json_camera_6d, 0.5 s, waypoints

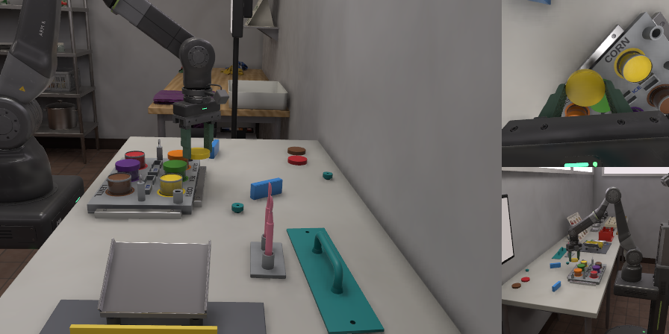R -129 -40 1024, -3 94 34, -65 24 -72, 58. Base. Camera 1268, 4 -94 -33
{"arm": {"position": [-0.129, -0.040, 1.024], "rotation": [0.758, 0.245, -0.604, -0.651, 0.235, -0.722], "gripper": 0.058}, "base": [0.000, 0.000, 0.000]}

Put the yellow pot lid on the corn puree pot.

{"arm": {"position": [-0.180, -0.013, 0.956], "rotation": [0.758, 0.243, -0.605, -0.651, 0.229, -0.724], "gripper": 0.055}, "base": [0.000, 0.000, 0.000]}
